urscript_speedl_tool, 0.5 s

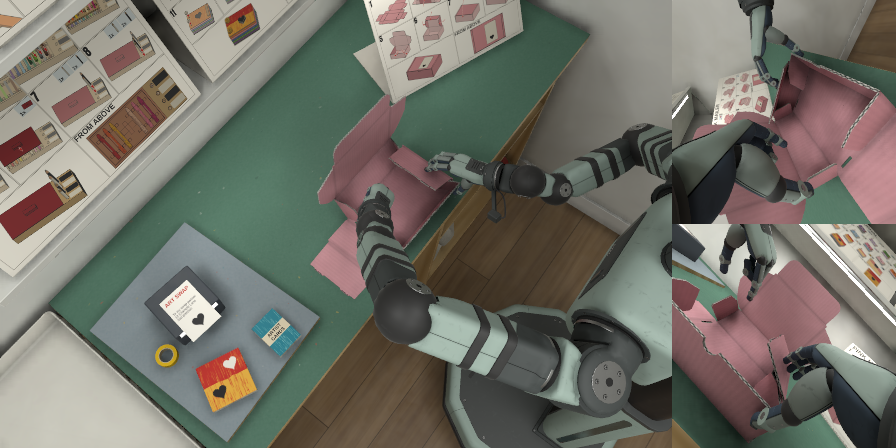R 193 1245 647, -44 89 15, -74 -45 50, 71, tips 13 -1 105, 17 85 104, 3 80 105, -10 76 102. L 22 1201 561, -39 89 25, -55 0 -84, 37, tips 13 -5 105, 13 -73 107, 5 -36 62, -8 -34 55. Base. Camera 2119, -4 92 40, 100 4 0

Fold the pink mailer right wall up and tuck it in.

speedl(in_tool([0.000, 0.000, 0.000, 0.00, 0.00, 0.00]), a=5) # right
rq_move(40) # right
set_thumb([0.000, 0.000, 0.000]) # right
set_index([0.000, 0.000, 0.000]) # right
set_middle([0.000, 0.000, 0.000]) # right
set_ring([0.000, 0.000, 0.000]) # right
speedl(in_tool([-0.003, 0.007, 0.018, 0.00, -0.01, -0.03]), a=5) # left
rq_move(187) # left
set_thumb([0.000, -0.014, 0.000]) # left
set_index([0.000, 0.019, 0.000]) # left
set_middle([0.000, 0.000, 0.000]) # left
set_ring([0.000, 0.000, 0.000]) # left
set_base([0.000, 0.000, 0.000])
